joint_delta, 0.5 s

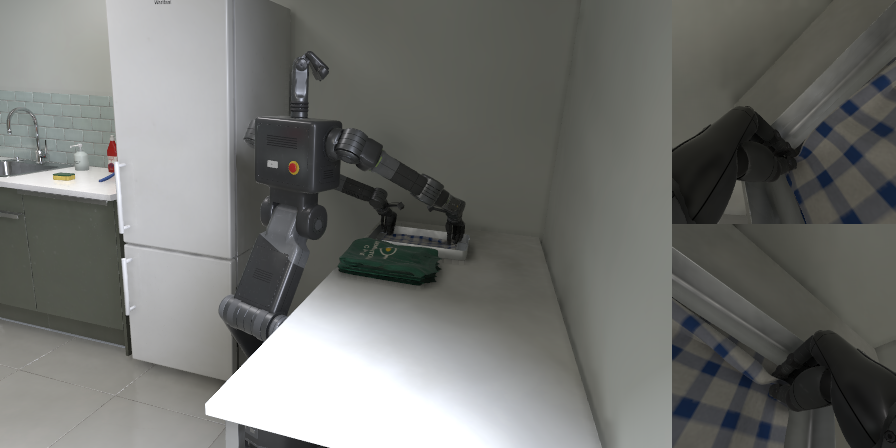R joints 54 37 -66 44 84 -31 -21, 631 -357 826, 7 2 -100, 96 28 7, 0, tips 17 35 126, 23 51 126, 3 50 127, -13 48 121, -28 49 110. L joints 59 -7 -93 51 18 -63 88, 563 -87 826, 12 2 -99, -99 -10 -12, 0, tips 16 -39 126, 21 -51 126, 4 -47 125, -13 -47 122, -28 -49 110. Torso joints 392. Base. Camera -1358 -1165 1450, 78 57 -26, 60 -80 4

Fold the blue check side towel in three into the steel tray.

R512485505476504490487552t498478498i498530500m501530499r500532500l500533500 L502508502527499481504552t499527499i500471500m500468499r500468500l499467500 B500500500
